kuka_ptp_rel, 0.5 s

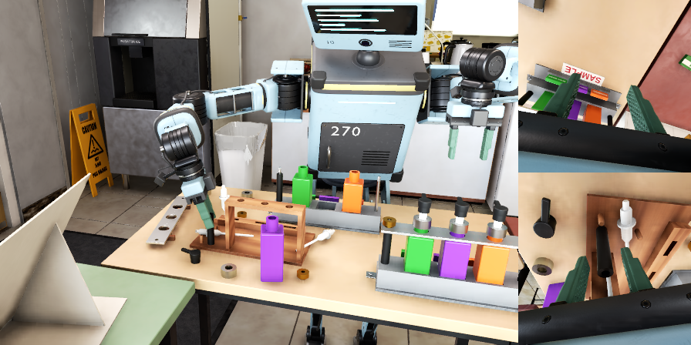R joints 111 60 -85 75 105 -85 -84, 555 -414 78, -4 31 -95, -99 -12 0, 42. L joints 137 41 -89 100 -74 100 -120, 500 200 251, 0 0 -100, 2 100 0, 62. Torso joints 383. Base. Camera 1571 -187 576, -94 -9 -34, -10 99 0

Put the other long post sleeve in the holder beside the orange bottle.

R: PTP_REL {A1 1.13, A2 -0.03, A3 -2.05, A4 -0.10, A5 0.88, A6 0.67, A7 -0.24}
R: GRIP(0.0)
L: PTP_REL {A1 -0.18, A2 0.00, A3 -0.09, A4 0.03, A5 -0.09, A6 -0.13, A7 -0.01}
SET_torso({t1 1.2})
